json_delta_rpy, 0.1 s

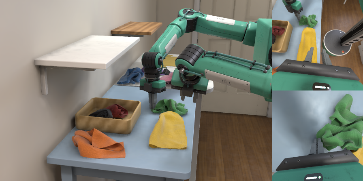R 579 49 813, -5 4 -100, -89 45 7, 2. L 410 345 968, 1 -64 -77, -99 8 -9, 30. Base. Camera 376 1408 1328, 19 -93 -31, -98 -21 1

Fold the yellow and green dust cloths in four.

{"right": {"grip": 0.01}}
